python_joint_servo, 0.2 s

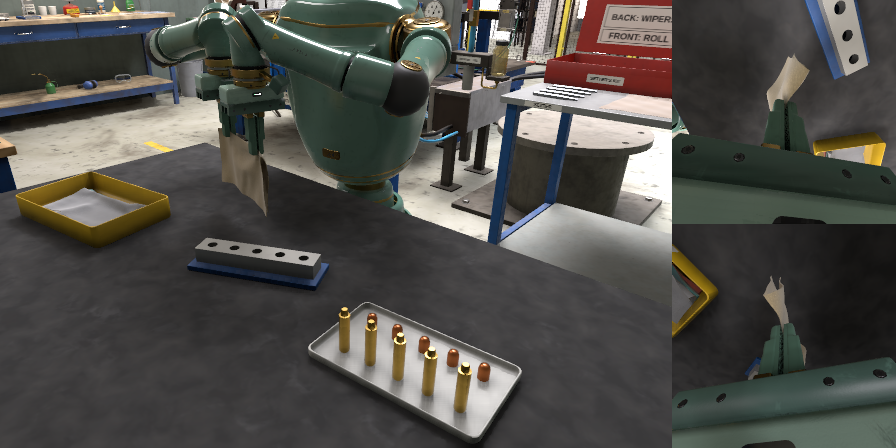R joints 101 17 -77 102 135 -129 61, 478 -29 189, 0 0 -100, -94 35 0, 2. L joints 96 27 -68 98 136 -139 11, 533 113 190, 0 0 -100, 94 -35 0, 2. Torso joints 193. Base. Camera 1182 822 486, -71 -56 -44, -62 79 0
right.servo_j([1.769, 0.297, -1.339, 1.783, 2.350, -2.243, 1.066])
right.gripper.move(0.002)
left.servo_j([1.668, 0.465, -1.187, 1.704, 2.381, -2.424, 0.186])
left.gripper.move(0.002)
torso.move(0.193)
base.move(0.000, 0.000, 0.000)

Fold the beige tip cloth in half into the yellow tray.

right.servo_j([1.771, 0.295, -1.341, 1.782, 2.352, -2.243, 1.068])
right.gripper.move(0.003)
left.servo_j([1.667, 0.468, -1.186, 1.707, 2.380, -2.423, 0.186])
left.gripper.move(0.003)
base.move(-0.006, -0.050, -0.033)
